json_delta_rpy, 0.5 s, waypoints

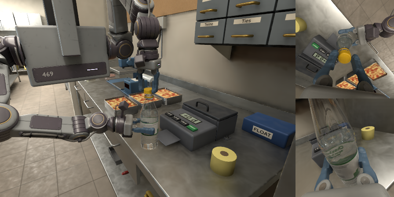R 338 193 986, 45 88 -11, 89 -46 0, 58. L 337 188 1129, 1 0 -100, -87 -50 -1, 30. Base. Camera 779 -72 1283, -81 47 -35, 51 86 -2

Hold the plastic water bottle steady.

{"right": {"position": {"x": 0.0, "y": -0.2, "z": -1.1}, "rotation": {"roll": -0.2, "pitch": 0.1, "yaw": 0.0}, "grip": 0.74}, "left": {"position": {"x": -0.9, "y": -0.3, "z": 8.2}, "rotation": {"roll": -0.3, "pitch": 0.5, "yaw": 0.0}, "grip": 0.00}}
